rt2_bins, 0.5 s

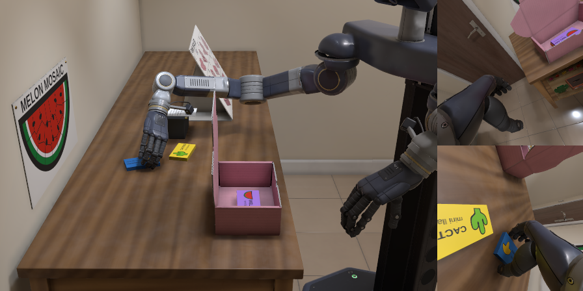R 603 -406 796, 47 -4 -88, 14 99 3, 71, tips 15 4 125, 21 90 126, 4 90 125, -12 91 122, -27 90 109. L 393 298 917, 3 -1 -100, -94 34 -3, 76, tips 15 -2 124, 21 -92 126, 4 -93 126, -12 -93 122, -28 -94 107. Base. Camera 1022 888 1464, -41 -81 -42, -89 45 -1

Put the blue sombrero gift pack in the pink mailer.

0 128 128 128 128 128 128 92 128 131 128 128 128 128 128 126 128 128 126 128 128 127 128 128 128 128 128 128 128 53 128 128 128 128 128 128 128 128 128 128 128 128 128 128 128 128 128 128
